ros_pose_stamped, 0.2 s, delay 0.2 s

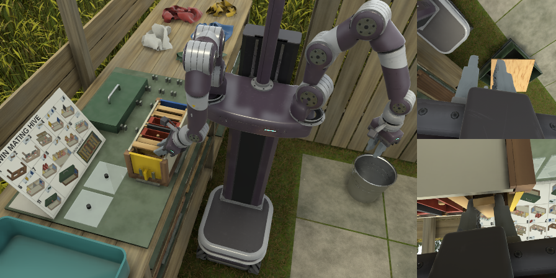R 274 -320 173, -7 -69 -72, 100 -1 -9, 23. L 139 438 270, -1 1 -100, 78 63 0, 24. Base. Camera 1061 58 1151, -67 -16 -73, -26 96 3
right_pose: {position: {x: 0.2740, y: -0.3205, z: 0.1732}, orientation: {x: 0.647, y: 0.664, z: -0.293, w: 0.233}}
right_gripper: {position: 0.0232}
left_pose: {position: {x: 0.1390, y: 0.4380, z: 0.2695}, orientation: {x: -0.431, y: -0.902, z: -0.002, w: 0.004}}
left_gripper: {position: 0.0240}
base: {forward: 0.0000, left: 0.0000, turn_left: 0.000}

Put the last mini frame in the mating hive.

right_pose: {position: {x: 0.2735, y: -0.3212, z: 0.1656}, orientation: {x: 0.647, y: 0.663, z: -0.294, w: 0.237}}
right_gripper: {position: 0.0000}
left_pose: {position: {x: 0.1383, y: 0.4382, z: 0.2695}, orientation: {x: -0.431, y: -0.902, z: -0.002, w: 0.004}}
base: {forward: 0.0001, left: 0.0000, turn_left: 0.000}
